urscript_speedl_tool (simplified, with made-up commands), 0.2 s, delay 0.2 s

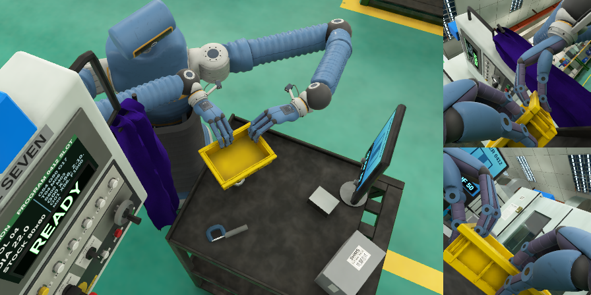R -18 1067 592, 36 74 -58, 39 -68 -62, 8, tips 14 25 145, 23 48 142, 6 48 142, -11 53 138. L 76 1070 616, -62 71 -34, 62 71 35, 6, tips 15 -32 145, 23 -54 143, 6 -53 143, -10 -57 137. Camera 1209, -3 88 47, 100 3 0

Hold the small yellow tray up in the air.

right: speedl(in_tool([0.000, 0.000, 0.000, 0.00, 0.00, 0.00]), a=5)
right: rq_move(255)
right: set_thumb([0.000, 0.000, 0.000])
right: set_index([0.000, 0.000, 0.000])
right: set_middle([0.000, 0.000, 0.000])
right: set_ring([0.000, 0.000, 0.000])
left: speedl(in_tool([0.000, 0.000, 0.000, 0.00, 0.00, 0.00]), a=5)
left: rq_move(233)
left: set_thumb([0.000, 0.041, 0.009])
left: set_index([0.005, -0.034, 0.008])
left: set_middle([0.000, -0.016, 0.005])
left: set_ring([0.000, -0.010, 0.000])
